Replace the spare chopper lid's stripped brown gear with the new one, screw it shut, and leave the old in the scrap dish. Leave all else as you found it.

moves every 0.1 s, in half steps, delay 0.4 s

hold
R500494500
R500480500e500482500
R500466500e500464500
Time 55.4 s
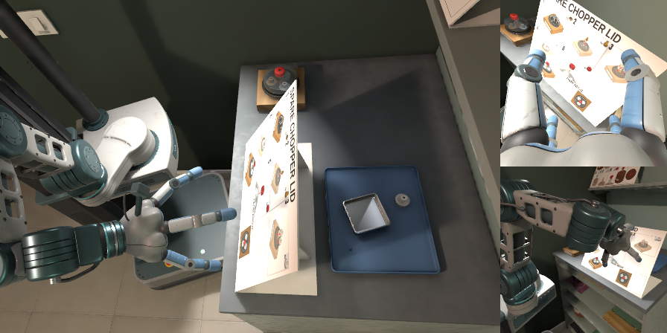C560 R457651307574555537515540410161t500407658i593500658m500593658r407500658e374600329

R500460500e500456500
R500468500e500464500
R500482502e500478500
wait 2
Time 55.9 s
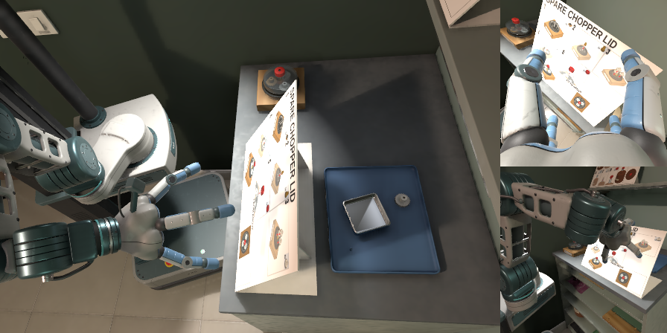C560 R457647307574555537515540410161t500407658i593500658m500593658r407500658e374596329

hold
hold
B501500498
B504500488
B509500471
R500500498 B514499454
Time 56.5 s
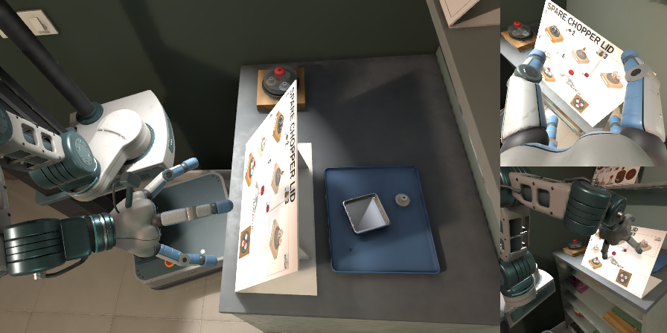C560 R457642307574555537515540410161t500407658i593500658m500593658r407500658e374591329

B518499443
B520499438
B520499439
B518499444
B515499455
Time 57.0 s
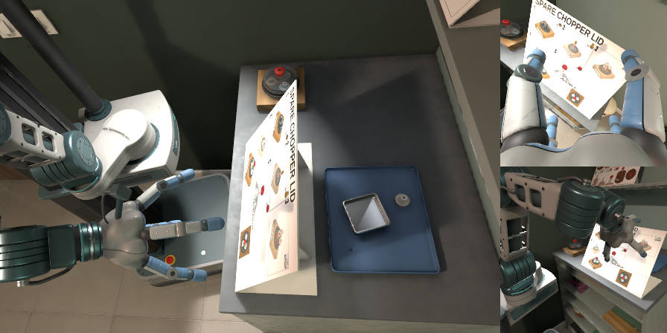C560 R453642299578555529506540409161t500407658i593500658m500593658r407500658e373591329

B510500470
B504500488
R500500502
hold
hold
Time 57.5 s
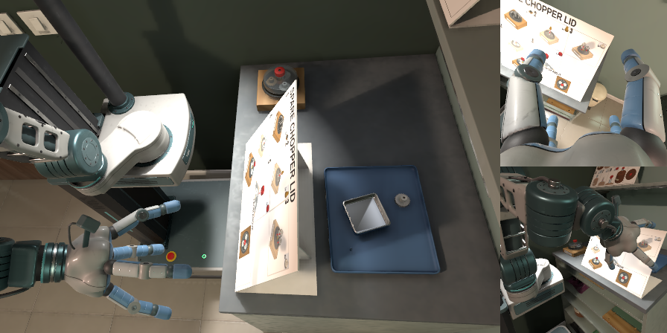C560 R443642285582555513487540410161t500407658i593500658m500593658r407500658e371591331

hold
hold
R506500517500500502500t500504500i496500500m500496500r504500500
R513500536499502506500t500512500i488500500m500488500r512500500
R522498557496504513500
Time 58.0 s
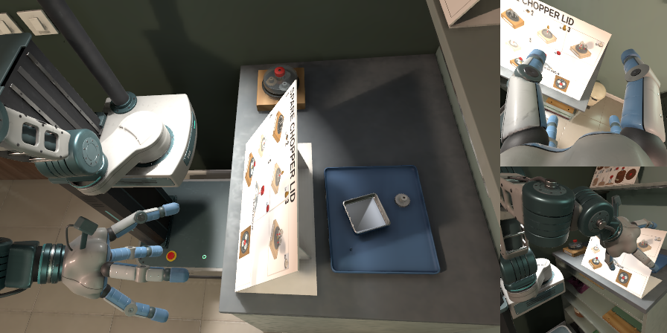C560 R443642285582555512486540410161t500407658i593500658m500593658r407500658e371591332

R529494574494504520500t500511500i489500500m500489500r511500500
R533490585491506528500t500511499i490500499m500490499r510500499
R535484591488508533500t500511500i489500500m500489500r511500500
R535478595488508533500t500511500i489500500m500489500r511500500
R535474595488508533500t500512500i489500500m500488500r511500500e466522554
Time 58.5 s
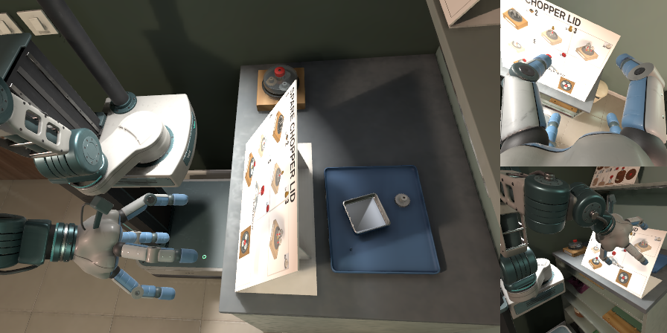C560 R447642294579561510481538409146t500418658i583500658m500583658r417500658e372589340

R537472595492508530500t500512500i489500500m500489500r511500500
R536470597495508525500t500511500i489500500m500489500r511500500
R535474591498506519500t500512500i489500500m500489500r511500500
R533478583501504514500t500512500i489500500m500488500r511500500
R533484585506504511500t500512500i488500500m500488500r512500500
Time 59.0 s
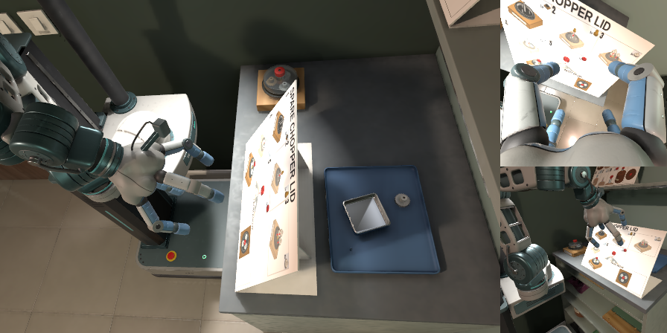C560 R456638318558582497466521408113t500435658i567500658m500567658r433500658e369590364

R537486593510504508500t500512500i488500500m500488500r512500500
R538492598513504504500t500512500i488500500m500488500r512500500
R539498600515504501500t500513500i487500500m500487500r513500500
R538506598515504501500t500506500i487500500m500487500r513500500
R539514600515502501500t500506500i489500500m500494500r511500500
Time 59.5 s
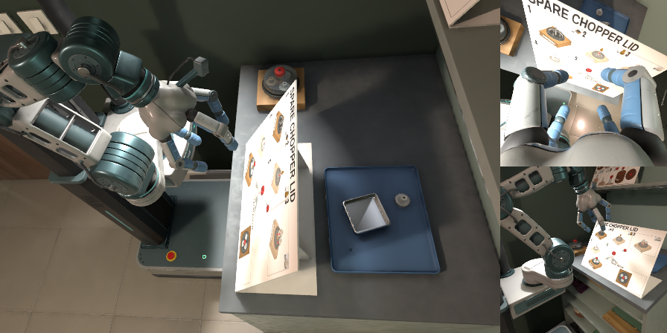C560 R464632343545589497458518411079t500453658i551500658m500551658r449500658e368601354

R537522601515502503500i494500500m500494500r506500500
R536526597513502504500t500504499i496500499m500496499r504500499
R537532595511502506500t500506498i492500497m500490497r508500497
R535538595508504511500t500499500i499500500m500498500r501500500
R535540593505504515500t500498500
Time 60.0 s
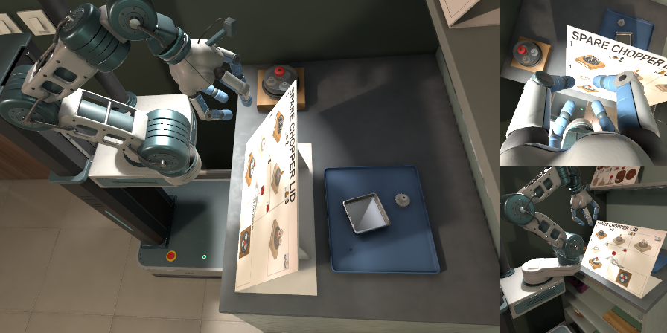C560 R475633370544590506454528416049t500467658i534500658m500535658r466500658e382608356

R535542593502504518500t500497501e550466596
R537544593498504521500e557456609
R537544595495504525500e566446597
R535542593493504526500e580440582
R535540591491504526500e593444569
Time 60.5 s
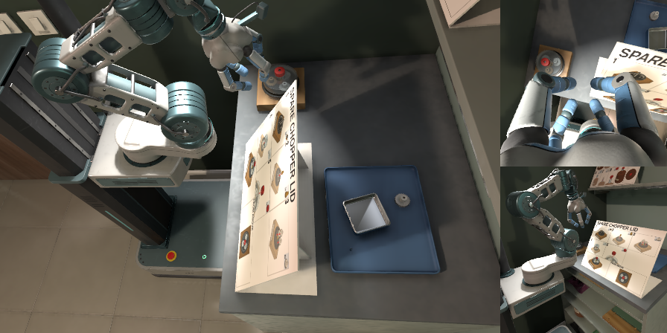C560 R483642393536593511448530420042t500469657i530500657m500530657r470500657e394606370

R535538593491502524500
R537536595492502522500
R531542575495502515500
R520550547497502507500
R509548523500500502500
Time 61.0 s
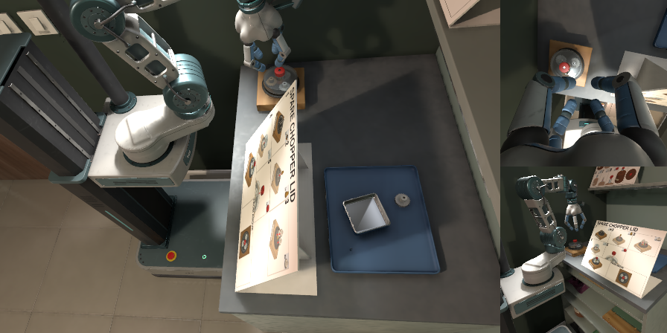C560 R493655420510599504439509421044t500468657i531500658m500531658r469500658e414591395

R504538507
R502524500
hold
hold
hold
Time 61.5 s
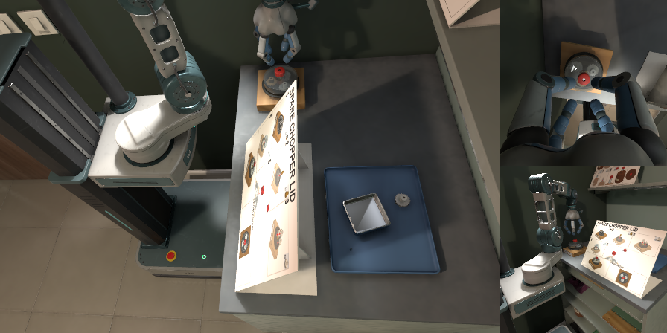C560 R498666434499600499437499422044t500468657i531500658m500531658r469500658e434587405

hold
R500500500
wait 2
R502506500500506500500
R502512498500512500500
R502514498500518500500
R500516498500522500500
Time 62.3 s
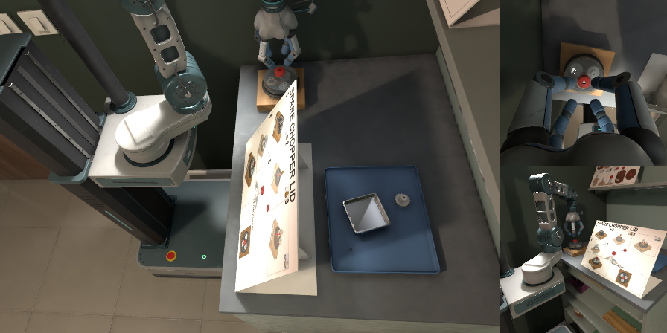C560 R498669434500600500437500422044t500468657i531500658m500531658r469500658e434587405

R500524500500520500500
R500532500500516500500
R500536500
R500532500
R500528498
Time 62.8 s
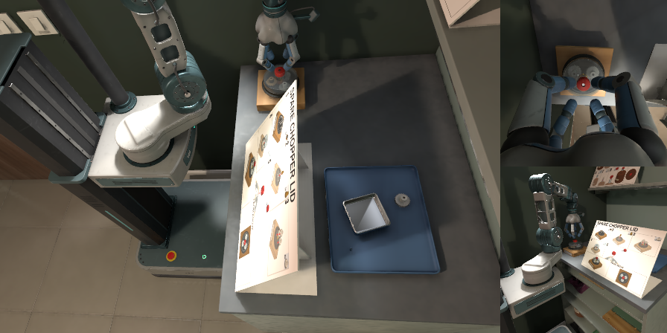C560 R499673434500600500427500432044t500468657i531500658m500531658r469500658e435587407

R500522498
R500512500
hold
R500500500
hold
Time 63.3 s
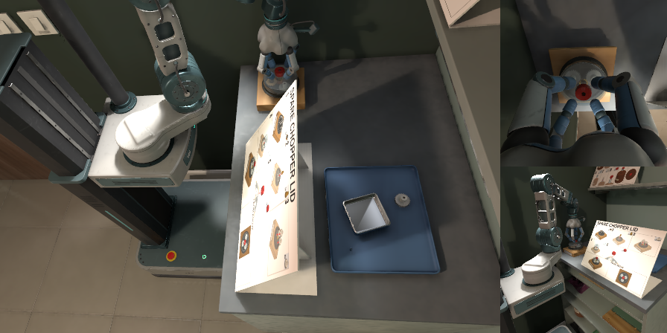C560 R499681434500600500423500436044t500468657i531500658m500531658r469500658e438587408

R500500500500502500500
hold
hold
Rt500505500i494500500m500494500r506500500
hold
Rt500505500
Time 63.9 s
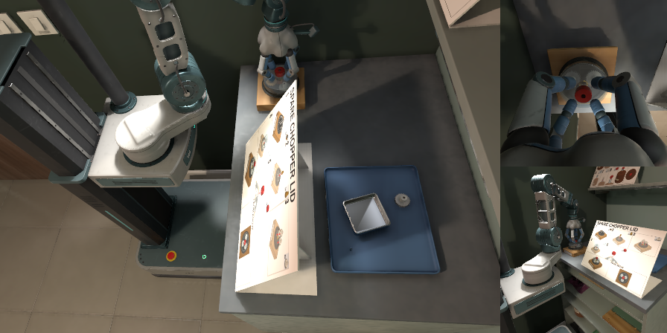C560 R499682434500600500423500436044t500468657i531500658m500531658r469500658e438587409

Rt500505500i494500500m500494500r506500500
Rt500505500i494500500m500494500r506500500
Rt500505500i494500500m500494500r506500500
Rt500501499i498500499m500499499r502500499
Rt500504498i493500497m500493497r507500497
Rt500508496i487500493m500487493r513500493
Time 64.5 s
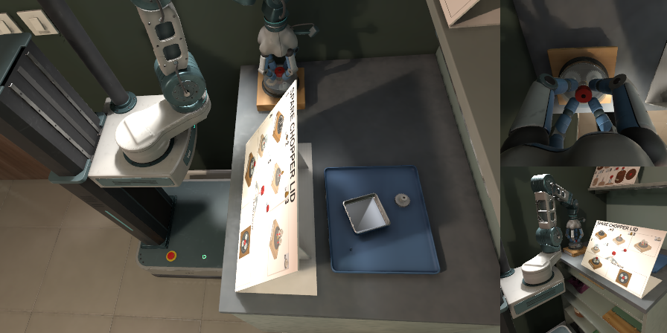C560 R499682434500600500423500436032t500474657i525500658m500525658r475500658e438587409

Rt500510496i483500492m500484492r516500492
R500500500500498500500i484500492
R500502500500494500500t500509496
R500504500500486500500
R500504500500468500500
R500504500500448500500
R500504500500422500500
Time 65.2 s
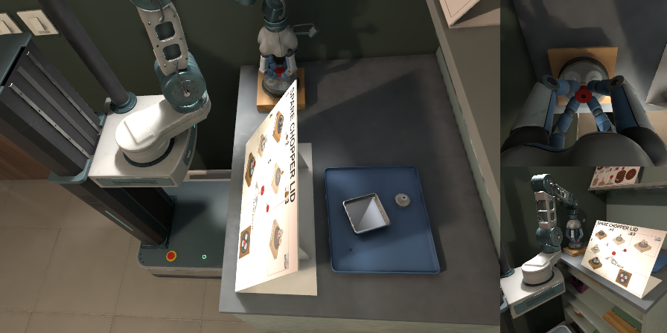C560 R499683434500600500423500436025t500478657i522500657m500521657r478500657e438587409

R500502500500402500500
R500502500500394500500
R500504500500392500500
R500504500500392500500
R500502500500392500500
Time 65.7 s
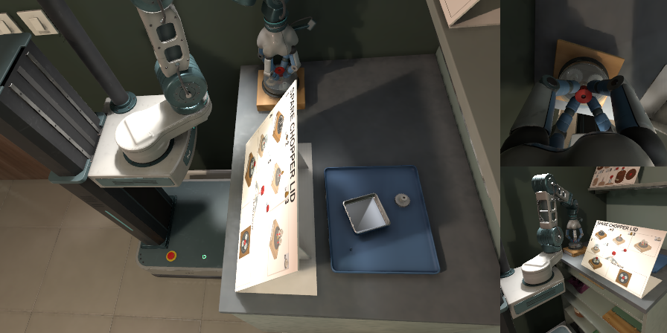C560 R499683434500600500453500412025t500478657i522500657m500521657r478500657e439587407

R500502500500392502500
R500504500500394502500
R500502500500394500500
R500502500500392500500
R500504500500392500500
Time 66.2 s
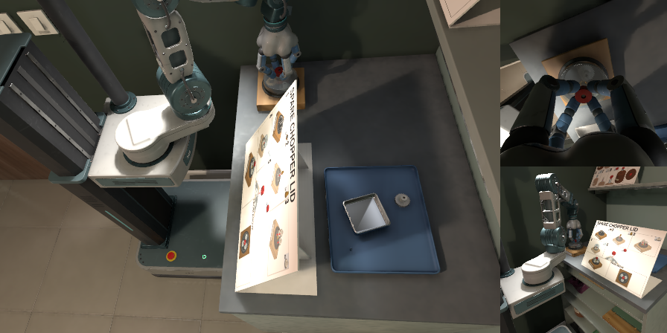C560 R499683434501600500549499413025t500478657i522500657m500521657r478500657e441587402

R500502500500392500500
R500502498500394500500
R500502498500394502500
R500502498498394502500
R500502498498392500500
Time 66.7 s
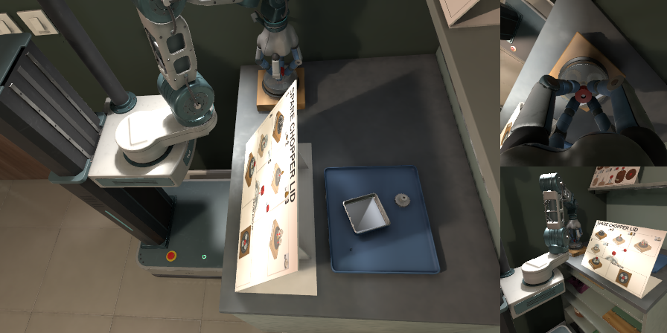C560 R499683434501600500600499494025t500478657i522500657m500521657r478500657e444587397

R500502498500394500500
R500502498500394500500
R500502498500394500500
R500500498500394500500
R500500498500394500500
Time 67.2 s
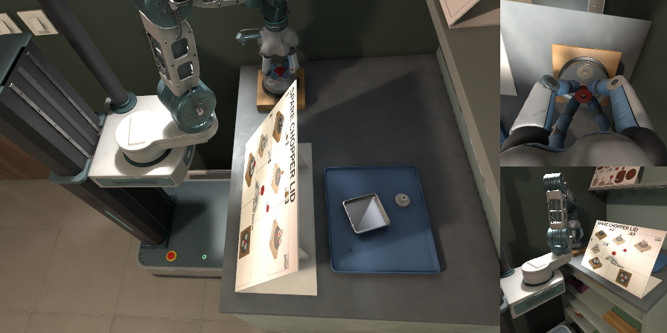C560 R499682434500600500558500581025t500478657i522500657m500521657r478500657e447588394

R500500498500394500500
R500500498500394500500
R500498498500394500500
R502498498500394500500
R502498498500396500500
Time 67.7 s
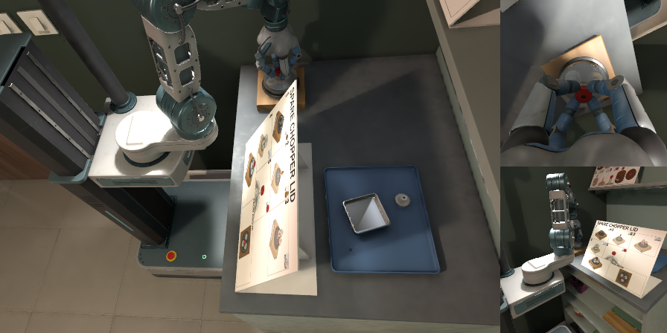C560 R499682434500600500473500596025t500478657i522500657m500521657r478500657e449588391

R500498498500408500500
R500498500500426498500
R502498500500456498500
hold
hold
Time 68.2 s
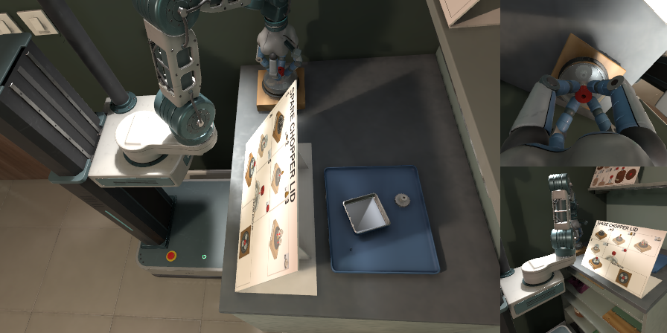C560 R499682434499600500402500520025t500478657i522500657m500521657r478500657e450589389

hold
R502498500502504500500t500504498i492500497m500492497r508500497
R502498500502508500500t500501500i501500500m500501500r501500500
R502498498500514500500t500498500i502500500m500502500r498500500
R500498500500526500500t500496500i504500500m500504500r496500500
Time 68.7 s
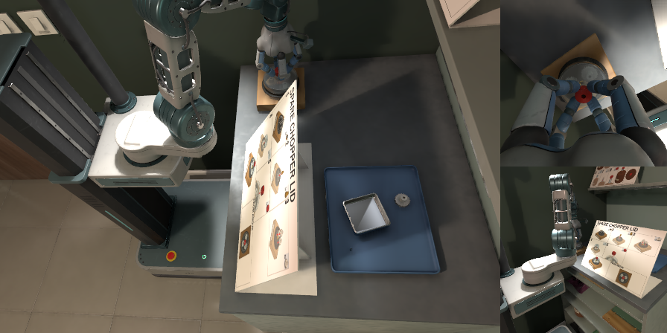C560 R499682434500600499401500483025t500478657i522500657m500521657r478500657e451589388

R500498500500556500500t500493500i507500500m500507500r493500500
R500500500500588500500i506500500r494500500
R500500500500602500500
R500500500500606500500
R500500500500606500500
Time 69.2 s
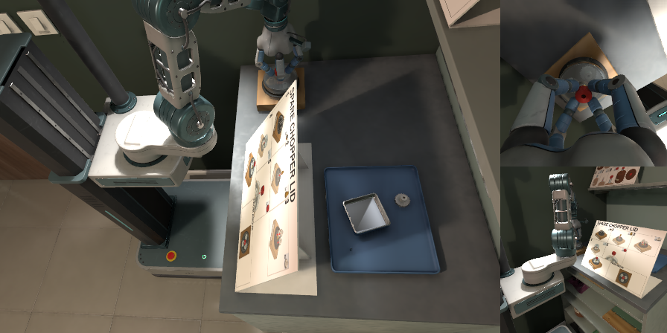C560 R499682434500600500400500495029t500476657i524500657m500524658r476500658e450589388

R500500500500606502500
R500500500500604502500
R500500500500604500500
R498500500500606500500
R500500500500606500500
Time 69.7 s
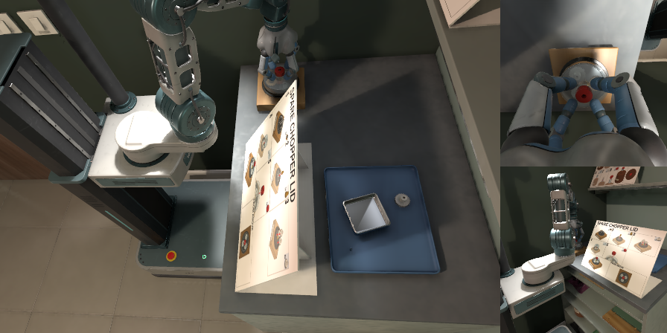C560 R499682434501600500435500576041t500470657i530500657m500530658r470500658e449588390

R500500500500604500500
R500500500500604502500
R500500500500606502500
R500500498500606500500
R500500500500606500500
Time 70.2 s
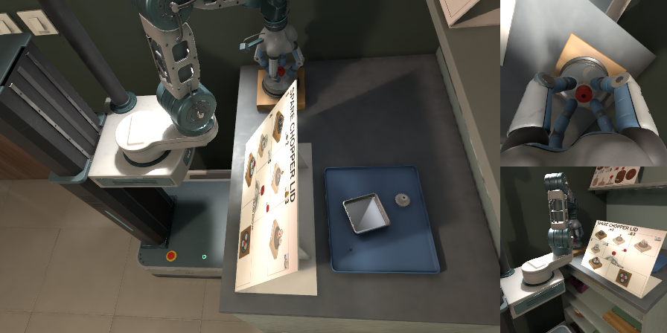C560 R499682434500600500538500593042t500470657i530500657m500530658r470500658e447588392

R500500500500604500500e496500509
R500500500500604500500
R500500498500606500500
R500498500500606500500
R500500500500604500500
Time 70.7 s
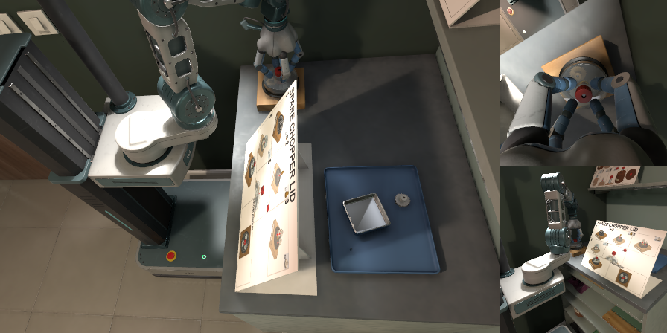C560 R499682434500600500598500518042t500470657i530500657m500530658r470500658e445587396

R500500500500604500500
R500500500500604500500
R500500500500594500500
R500500500500578500500
R500500500500546500500
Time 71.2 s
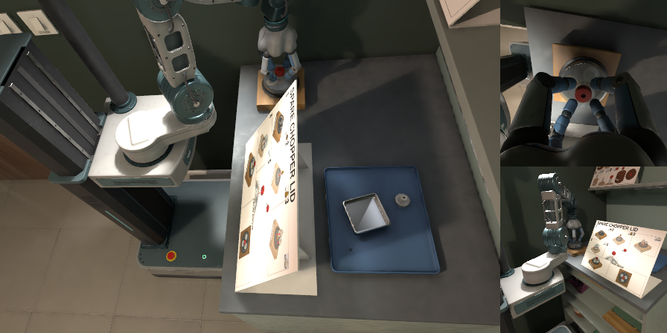C560 R499682434500600500569500428042t500470657i530500657m500530658r470500658e443587399

R500500500500516500500
hold
hold
Rt500504500i495500500m500494500r506500500
hold
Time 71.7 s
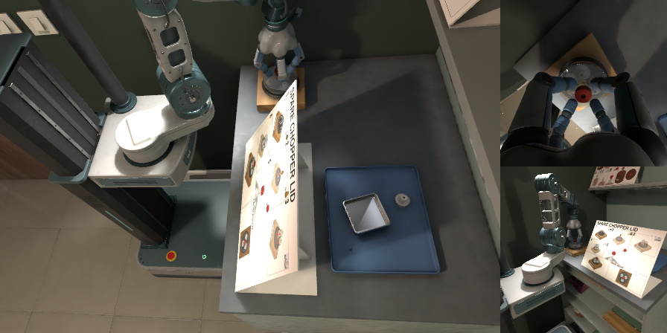C560 R499682434500600500509500400042t500470657i530500657m500530658r470500658e440587403

Rt500504500i495500500r506500500
Rt500504500i495500500m500494500r506500500
Rt500504500i495500500m500494500r506500500
Rt500504500i495500500r503500500
Rt500502500i500500499m500499499r500500499
R500500500t500503498i494500497m500493496r508500496
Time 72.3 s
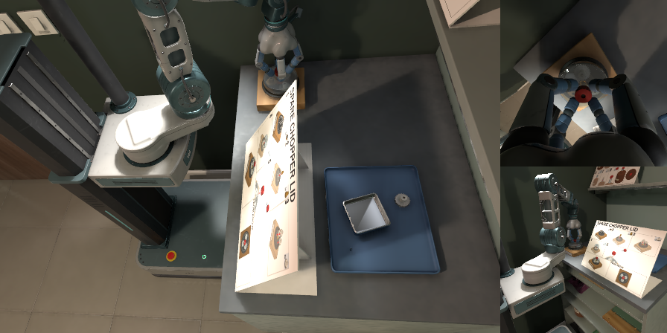C560 R499682434500600500509500400032t500474657i525500658m500525658r475500658e440587403

Rt500506497i488500495m500488494r514500494
Ri488500495r514500494
hold
R500500500500496500500r512500495
R500502500500486500500
R500502500500468500500
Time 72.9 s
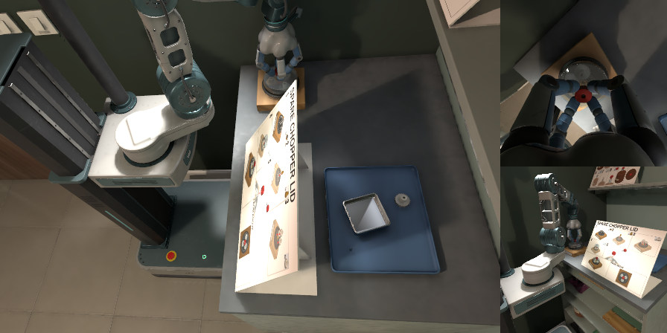C560 R499682434500600500509500400025t500477657i522500657m500521657r478500658e440587403

R500502500500448500500
R500502500500424500500t500507497i488500495m500488495r514500494
R500502500500406500500i487500494m500486494r515500493
R500502500500400500500t500508496i485500493m500485493r516500492
R500502500500398500500
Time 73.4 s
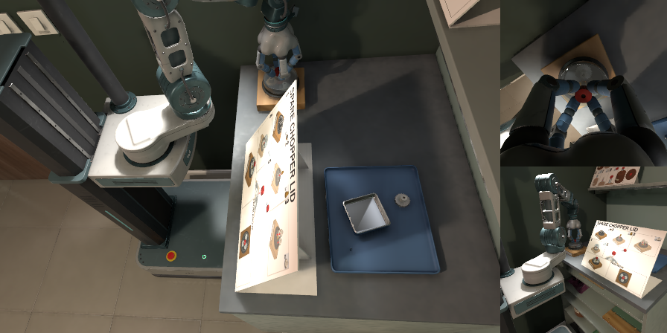C560 R499682434500600500521500402025t500477657i522500657m500521657r478500658e441587403

R500502500500396500500
R500500500500398500500m500485493
R500500500500398500500
R500502500500398502500
R500500498500398502500
